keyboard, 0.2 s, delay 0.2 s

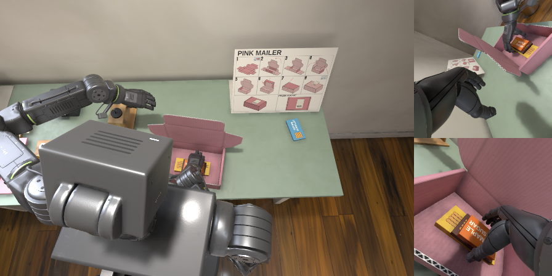R -57 999 297, 0 100 2, 15 -2 99, 75, tips 12 -5 105, 18 83 106, 3 81 105, -11 82 102, -23 79 90. L -239 811 470, 5 95 30, -100 3 9, 50, tips 12 -8 105, 17 -71 105, 3 -71 106, -10 -71 102, -23 -72 92. Base. Camera 1042, 0 92 39, 100 0 0

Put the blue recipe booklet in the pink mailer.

R> r5 x1 little -1 1 -1
